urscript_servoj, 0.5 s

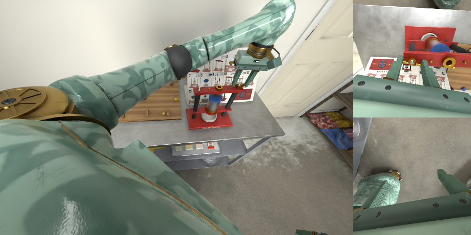R joints 21 67 -48 94 83 -72 43, 351 -449 722, 0 0 -100, 0 -100 0, 110. L joints 86 8 -57 56 117 -141 -50, 599 98 1043, -1 0 -100, -57 82 0, 41. Torso joints 333. Base. Head 40 55. Camera 122 46 1359, 44 37 -82, 64 -77 0
servoj([0.3586, 1.1774, -0.8339, 1.6358, 1.4422, -1.2583, 0.7496]) # right
rq_move(0) # right
servoj([1.5048, 0.1347, -0.9881, 0.9825, 2.0453, -2.4609, -0.8711]) # left
rq_move(160) # left
set_torso([0.333])
set_base([0.000, 0.000, 0.0000])
set_head([0.6952, 0.9540])

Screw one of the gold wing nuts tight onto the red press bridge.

servoj([0.3602, 1.1757, -0.8338, 1.6330, 1.4434, -1.2598, 0.7481]) # right
servoj([1.4955, 0.1319, -0.9703, 0.9895, 2.0269, -2.4671, -0.9602]) # left
rq_move(193) # left
set_base([0.000, 0.000, 0.0001])
